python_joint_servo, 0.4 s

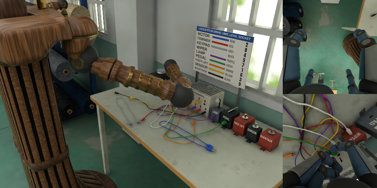R joints 52 69 -96 106 47 -78 62, 758 -232 884, 42 -3 -91, 91 -7 42, 0, tips 0 33 124, 14 0 167, -1 -29 69, -14 0 167. L joints 107 95 -76 115 101 -100 142, 400 650 1162, 0 0 -100, 67 -74 0, 195, tips 0 110 179, 110 0 179, 0 -110 179, -110 0 179. Torso joints 341. Base. Camera -351 -1149 1640, 57 69 -45, 77 -64 -2
right.servo_j([0.901, 1.213, -1.677, 1.850, 0.817, -1.357, 1.089])
right.gripper.move(0.000)
right.move_thumb(0.000, 0.033, 0.124)
right.move_index(0.014, 0.000, 0.167)
right.move_middle(-0.001, -0.029, 0.069)
right.move_ring(-0.014, 0.000, 0.167)
left.servo_j([1.868, 1.660, -1.335, 2.011, 1.756, -1.740, 2.477])
left.gripper.move(0.195)
left.move_thumb(0.000, 0.110, 0.179)
left.move_index(0.110, 0.000, 0.179)
left.move_middle(0.000, -0.110, 0.179)
left.move_ring(-0.110, 0.000, 0.179)
torso.move(0.341)
base.move(0.000, 0.000, 0.000)

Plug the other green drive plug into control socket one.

right.servo_j([0.888, 1.214, -1.668, 1.824, 0.819, -1.347, 1.077])
right.move_thumb(0.000, 0.033, 0.123)
right.move_index(-0.001, 0.000, 0.156)
right.move_middle(0.001, -0.026, 0.059)
right.move_ring(0.001, 0.000, 0.156)
